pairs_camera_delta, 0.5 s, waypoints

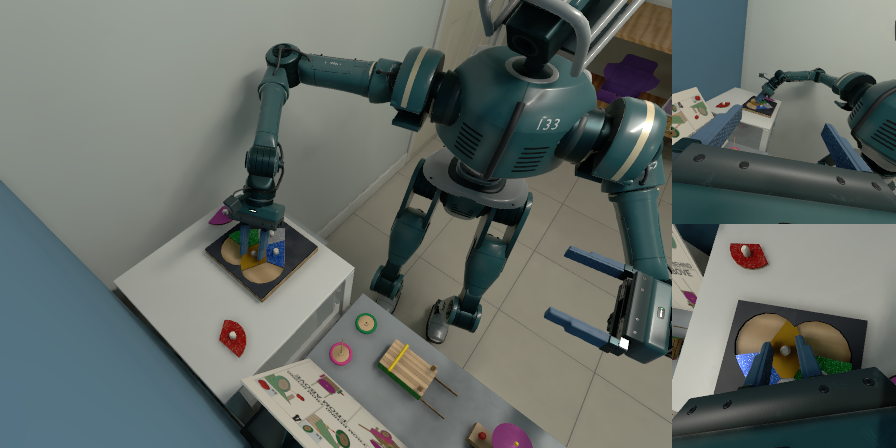R -190 62 825, -18 92 35, -96 -25 15, 32. L 338 87 532, -83 -41 37, 55 -67 49, 110. Base. Camera 1619, 3 -61 -79

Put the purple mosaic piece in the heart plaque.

R: position x=-20 y=-54 z=-2 rotation rx=-0.7 ry=+3.9 rz=+5.7 | L: position x=+0 y=+0 z=+0 | base forward=+0 left=+0 turn_left=+0.0
